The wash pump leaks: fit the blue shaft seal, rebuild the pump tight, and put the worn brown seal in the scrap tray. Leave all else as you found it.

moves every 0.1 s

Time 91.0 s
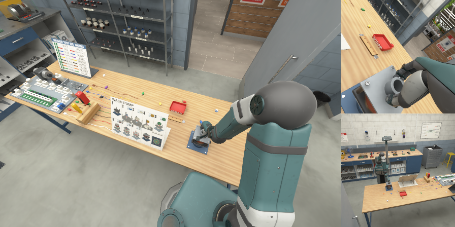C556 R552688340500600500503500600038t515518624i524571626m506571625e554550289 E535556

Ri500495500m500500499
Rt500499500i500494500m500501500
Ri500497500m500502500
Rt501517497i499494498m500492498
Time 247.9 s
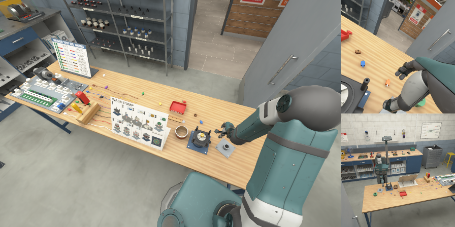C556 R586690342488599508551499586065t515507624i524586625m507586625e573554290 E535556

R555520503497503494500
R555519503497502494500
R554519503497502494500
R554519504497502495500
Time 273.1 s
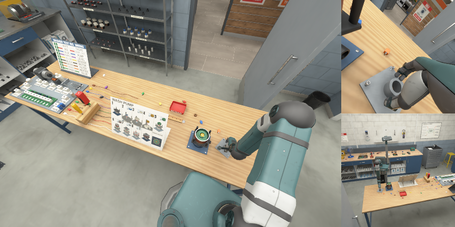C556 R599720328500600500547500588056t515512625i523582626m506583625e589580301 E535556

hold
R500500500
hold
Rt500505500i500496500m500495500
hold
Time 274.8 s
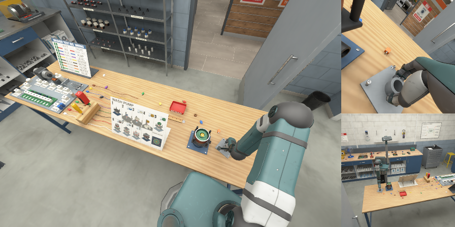C556 R599721328500600500547500588035t515521624i524570626m506571625e589580301 E535556

hold
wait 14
R499500500
R498499500
R497499501
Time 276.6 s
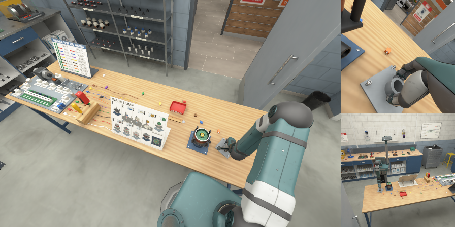C556 R599721328500600500547500588035t515520624i524570626m506571625e589580301 E535556

R497499501
R498498501500500500500
R499496500
R499492500500499500500
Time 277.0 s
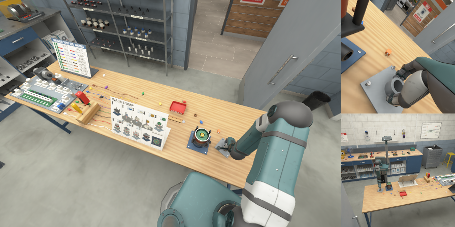C556 R598720329500600501546500589035t515521624i524570626m506571625e588580301 E535556

R499488500
R499479500
R498470500500499500500
R495461502500498500500
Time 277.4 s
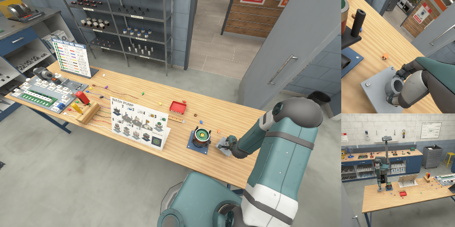C556 R597712329500600500545500589035t515521624i524570626m506571625e586571298 E535556

R491455503500497500500
R487453504500496500500
R483455506499496500500
R477459508499494501500
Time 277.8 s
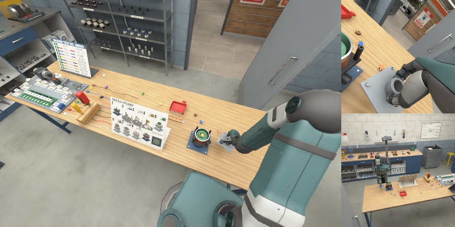C556 R593695330500600501541499591035t515521624i524570626m506571625e577554287 E535556

R470463509500492501500
R462473511500490500500
R456483512500488501500
R453492512500488501500
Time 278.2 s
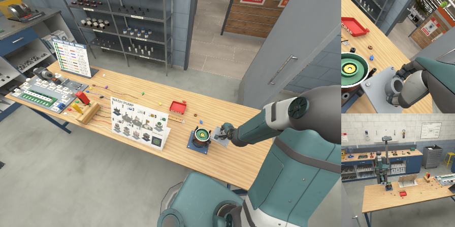C556 R578681334500600500527500596035t515521624i524570626m506571625e566544280 E535556

R451498512500488501500
R451501510500487501500
R454503509500488501500
R464506506500491501500
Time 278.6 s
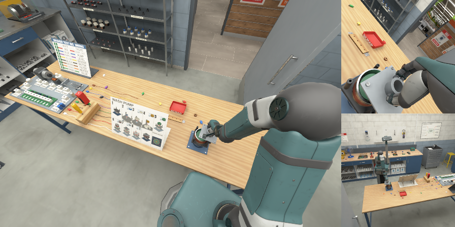C556 R559681338500600500510500599035t515521624i524570626m506571625e557544282 E535556

R475508504500494501500
R486505502
hold
hold
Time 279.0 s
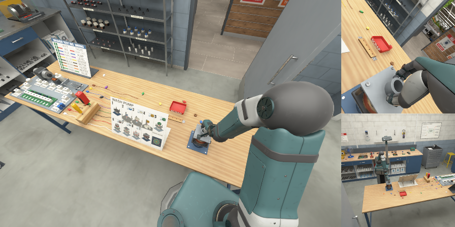C556 R552683339499600500505500600035t515521624i524570626m506571625e554546284 E535556

hold
hold
R499502500501499500500
R499504499501498499500
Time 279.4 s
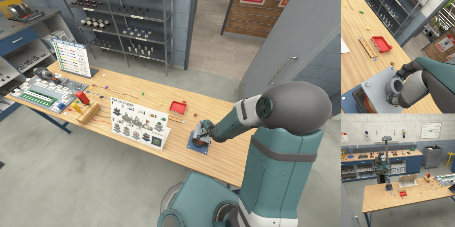C556 R552683339499600500504500600035t515521624i524570626m506571625e554546284 E535556

hold
hold
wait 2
R500500499
R500503499
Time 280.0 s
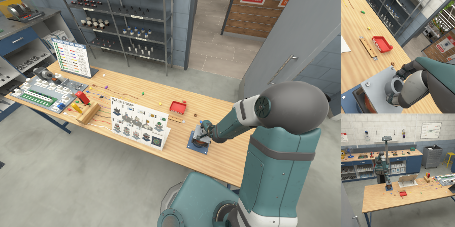C556 R552684339500600500503500600035t515521624i524570626m506571625e554547285 E535556

R500505499
hold
R501501500
hold
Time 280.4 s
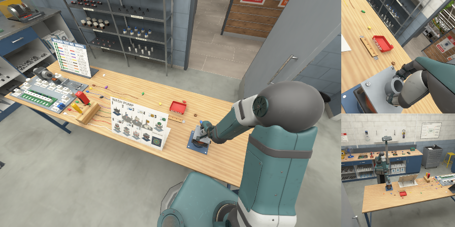C556 R552685339500600500503500600035t515521624i524570626m506571625e554548286 E535556

R500500500
hold
hold
hold
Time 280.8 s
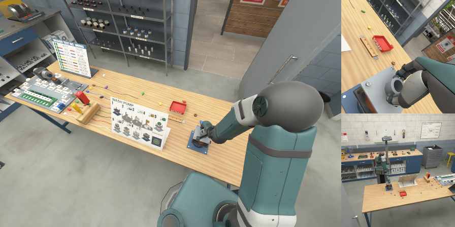C556 R552685339500600500503500600035t515521624i524570626m506571625e554548286 E535556

R501499500
R502499501
hold
hold
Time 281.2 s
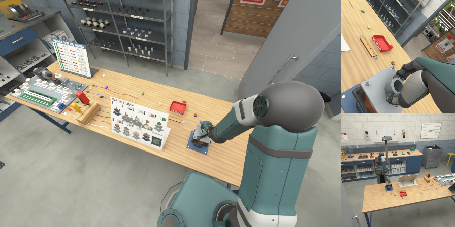C556 R552685339500600500503500600035t515521624i524570626m506571625e554548286 E535556

hold
hold
R500499500
R500497500
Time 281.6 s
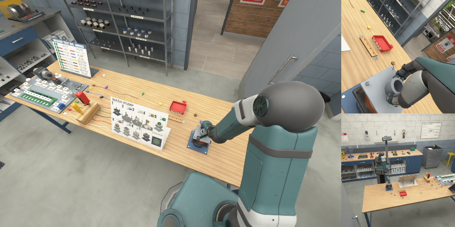C556 R552685339500600500503500600035t515521624i524570626m506571625e554548286 E535556

R500496500
R500496499
hold
R501499500
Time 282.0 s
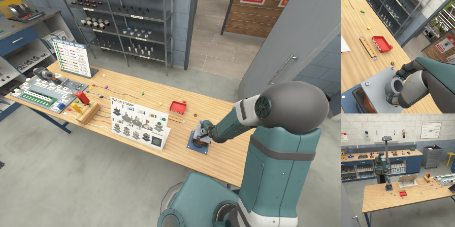C556 R552684339500600500503500600035t515521624i524570626m506571625e554547285 E535556

hold
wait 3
R499500500
hold
hold
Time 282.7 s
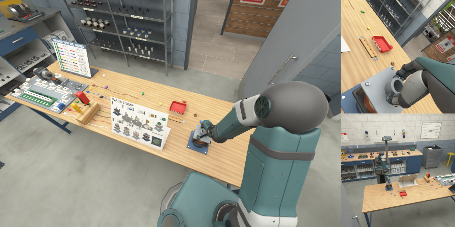C556 R552684339500600500503500600035t515521624i524570626m506571625e554547285 E535556

hold
R500500499
hold
R500501500
R500502500
R500503500
R500503499
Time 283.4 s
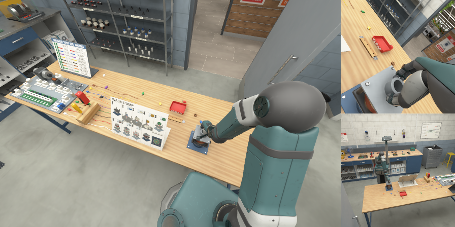C556 R552685339500600500503500600035t515521624i524570626m506571625e554548286 E535556

hold
hold
hold
R501501501
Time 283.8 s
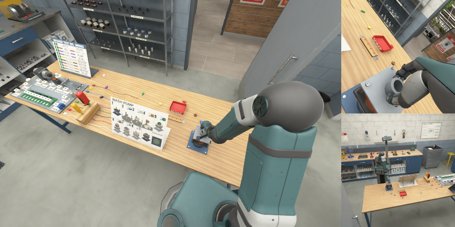C556 R552685339500600500503500600035t515521624i524570626m506571625e554548287 E535556

R501503501
R501505500
R501504500
hold
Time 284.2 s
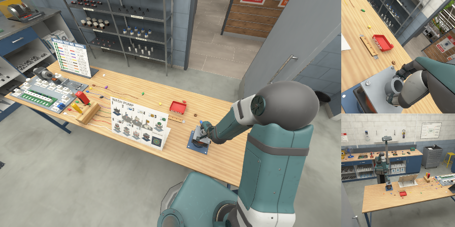C556 R552687339500600500503500600035t515521624i524570626m506571625e554549288 E535556

hold
R500500500
hold
Rt501506499i500496499m500497499
Rt500502500i500499500m500499500
Rt500499500i500501500m500501500
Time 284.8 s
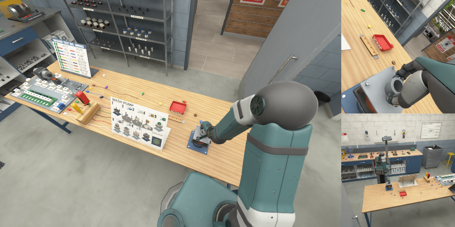C556 R552687339500600500503500600036t515520624i524570625m507571625e554550288 E535556

Rt500497500i500504500m500504500
Rt500495500i500505500m500505500
Rt500485500i500517500m500515500
Rt500488500i500515500
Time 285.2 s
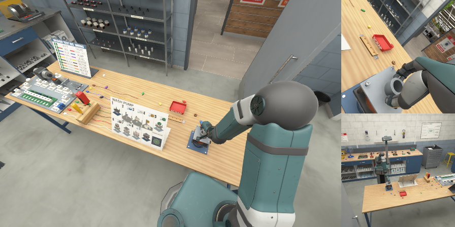C556 R552687339500600500503500600049t515514624i524577626m507578625e554549288 E535556

Rt500492500i500510500
hold
hold
hold
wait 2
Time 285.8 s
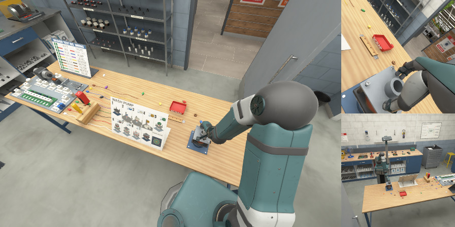C556 R552687339500600500503500600067t515506624i524587626m507587625e554549288 E535556

R500494500
R500485500
R500474500
R501465500
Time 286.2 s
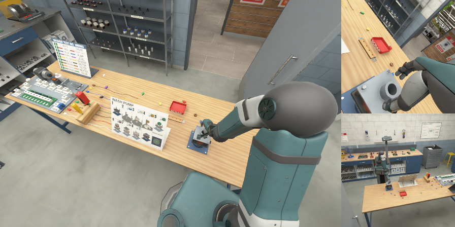C556 R552680339500600501503499600067t515506624i524587626m507587625e554545283 E535556

R501458505
R500456511
R500456514499500500500
R500459513
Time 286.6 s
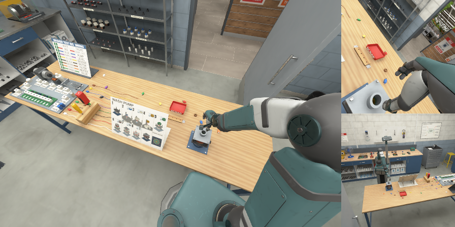C556 R552661344500600500503500600067t515506624i524587626m507587625e553536268 E535556

R500467511
R500477508
R500488505
R500496502
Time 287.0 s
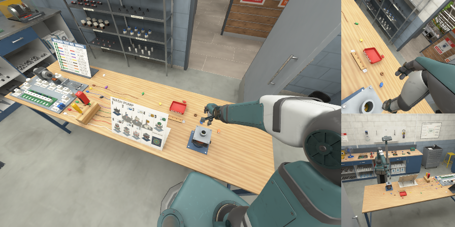C556 R552653347500600500503500600067t515506624i524587626m507587625e553533261 E535556

hold
hold
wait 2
B500500498
B500500493
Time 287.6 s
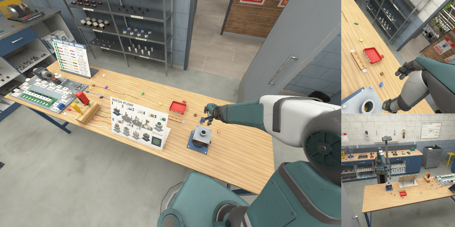C556 R552653347500600500503500600067t515506624i524587626m507587625e553533261 E535556

B500500484
B500500475
R501500500 B500500467
B500500460
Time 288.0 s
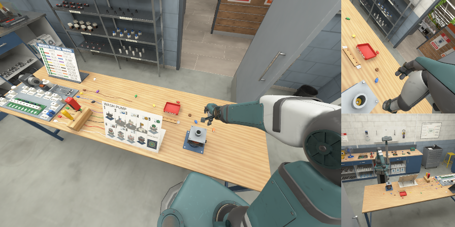C556 R552653347500600500503500600067t515506624i524587626m507587625e553533261 E535556

R501500500 B500500452
B500500445
B500500439
B500500434
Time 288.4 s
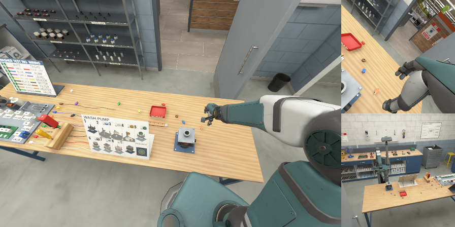C556 R552653347500600500503500600067t515506624i524587626m507587625e552533261 E535556

B500500428
B500500424
R501500500 B500500421
B500500418
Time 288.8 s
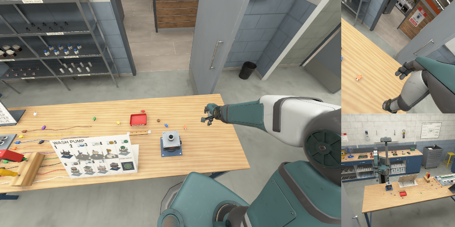C556 R552653347500600500503500600067t515506624i524587626m507587625e552533261 E535556

B500500415
B500500415
B500500415
B500500415
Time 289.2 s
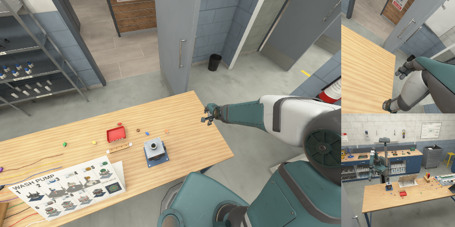C556 R552653347500600500503500600067t515506624i524587626m507587625e552533261 E535556

B500500416
B500500419
B500500422
B500500426
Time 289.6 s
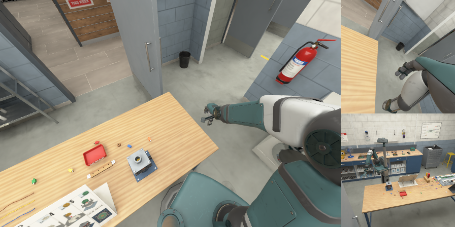C556 R552653347500600500503500600067t515506624i524587626m507587625e552533261 E535556

B500500431
B500500437
B500500442
B500500449
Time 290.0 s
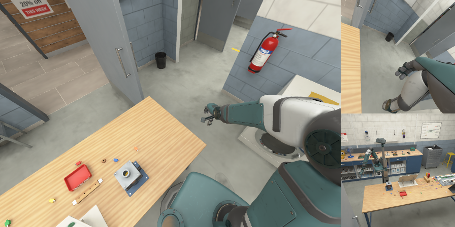C556 R552653347500600500503500600067t515506624i524587626m507587625e553533261 E535556

B500500456
B500500464
B500500472
R499499500 B500500480
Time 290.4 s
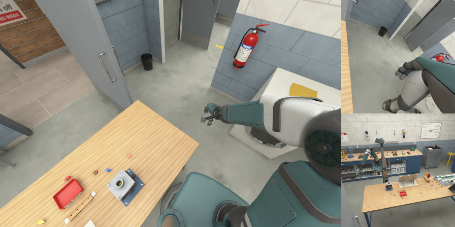C556 R552653347500600500503500600067t515506624i524587626m507587625e553533261 E535556

B500500488
B499500496
B494500500
B485500501
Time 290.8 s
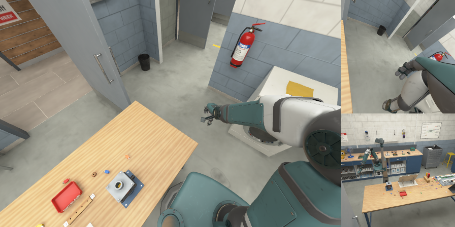C556 R552653346500600500503500600067t515506624i524587626m507587625e553533261 E535556

R499500498 B476500501
B467500501
B459500501
B452500501
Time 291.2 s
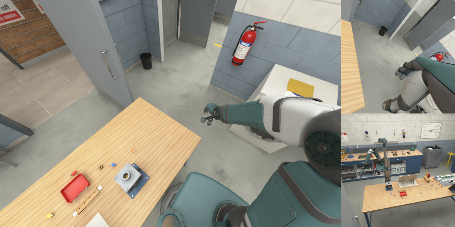C556 R552653346500600500503500600067t515506624i524587626m507587625e554533263 E535556

B445500501
B440500500
B435500500
B431500500
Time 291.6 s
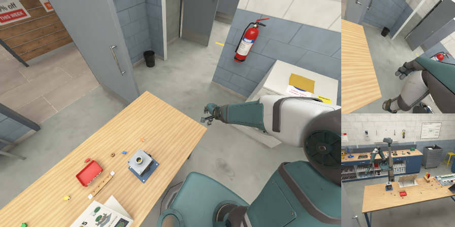C556 R552653346500600500503500600067t515506624i524587626m507587625e555533264 E535556

B429500501
B428500500
B428500500
B429500500
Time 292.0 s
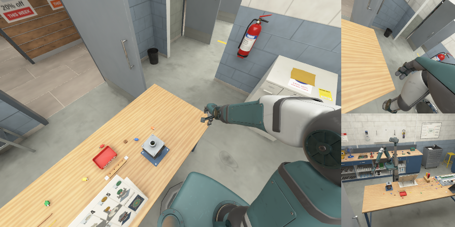C556 R552653347500600500503500600067t515506624i524587626m507587625e555533264 E535556

B432500501
B435500501
B440500500
B446500500
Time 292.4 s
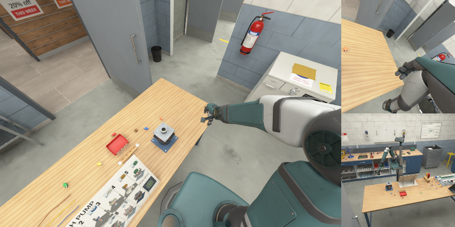C556 R552653347500600500503500600067t515506624i524587626m507587625e555533264 E535556

B452500500
B459500500
B467500500
B476500500
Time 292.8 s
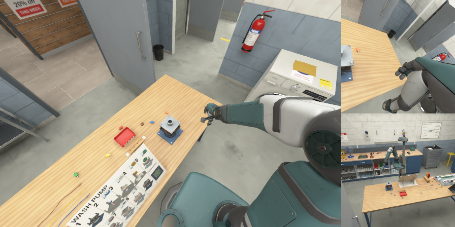C556 R552653347500600500503500600067t515506624i524587626m507587625e554533261 E535556

B485500500
B494500501
B499500506
B501500515
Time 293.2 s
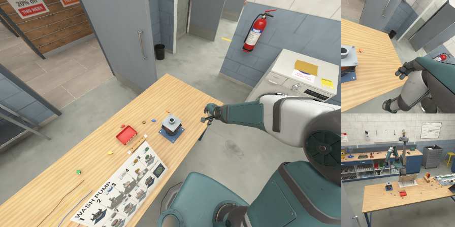C556 R552653346500600500503500600067t515506624i524587626m507587625e553533261 E535556

B501500526
B500500537
R499499500 B500500547
R499500500 B500500556
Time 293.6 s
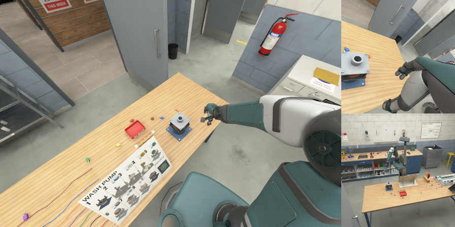C556 R552653347500600500503500600067t515506624i524587626m507587625e554533261 E535556

R499500500 B500500563
B500500570
B500500575
B500500579
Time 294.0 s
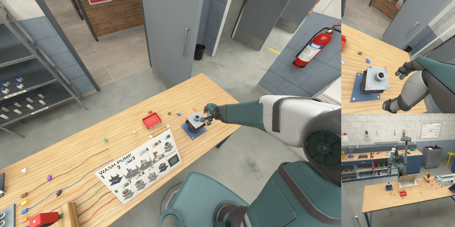C556 R552653347500600500503500600067t515506624i524587626m507587625e554533260 E535556

B500500582
B500500582
B500500581
B500500578
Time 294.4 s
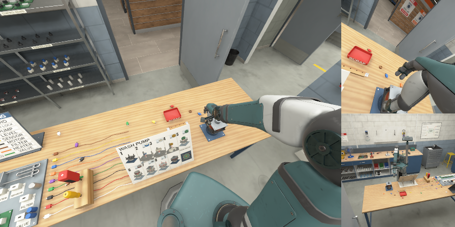C556 R552653347500600500503500600067t515506624i524587626m507587625e553533261 E535556

B500500574
B500500568
B500500562
B500500554
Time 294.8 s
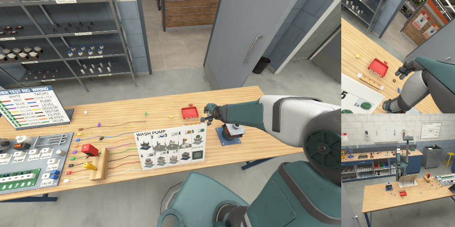C556 R552653347500600500503500600067t515506624i524587626m507587625e554533261 E535556

B500500544
B500500535
B500500524
R501500500 B500500513
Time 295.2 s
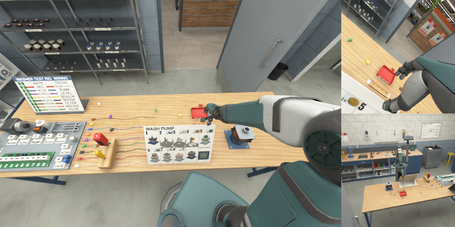C556 R552653347500600500503500600067t515506624i524587626m507587625e553533261 E535556

hold
R501500500
hold
hold
R498490500
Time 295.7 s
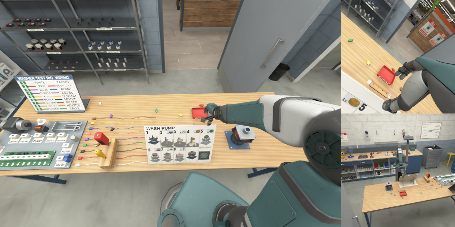C556 R552653347500600500503500600067t515506624i524587626m507587625e553533261 E535556

R494482500500498500500
R482483499500495500500
R470489498500492500500
R456497499500489500500
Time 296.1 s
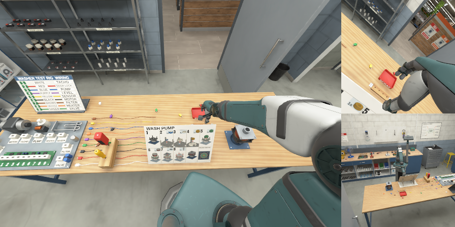C556 R547647347500600500498500600067t515506624i524587626m507587625e551531256 E535556

R446503498500486500500
R440505497500484499500
R438505497500484499500
R438505496501484499500
